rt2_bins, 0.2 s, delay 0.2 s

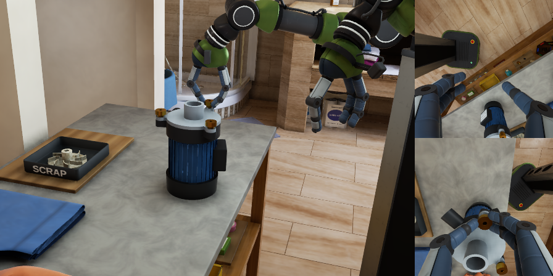R 342 -358 217, -1 1 -100, -74 67 1, 15, tips 0 -17 146, 12 16 146, -12 15 147. L 305 26 284, 0 0 -100, 100 2 0, 63, tips 0 41 145, 12 -39 146, -12 -40 146. Base. Camera 951 617 588, -49 -78 -38, -86 52 4

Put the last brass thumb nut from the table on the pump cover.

0 128 128 128 127 127 92 254 128 131 126 128 126 127 128 127 127 128 128 128 128 128 128 125 128 128 128 128 128 128 128 128 128 128 128 128
